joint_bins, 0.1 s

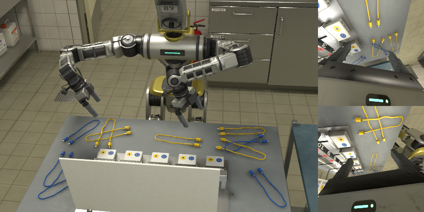R joints 64 77 -53 102 -66 95 107, 380 -320 203, -8 47 -88, -98 -18 0, 110. L joints 112 21 -110 104 -75 97 -44, 391 122 191, -2 39 -92, -85 47 22, 110. Torso joints 417. Base. Camera 1820 221 1240, -81 -14 -57, -15 99 -4

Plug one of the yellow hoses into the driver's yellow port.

128 128 128 128 128 128 128 255 126 127 128 137 124 127 152 255 128 128 128 128
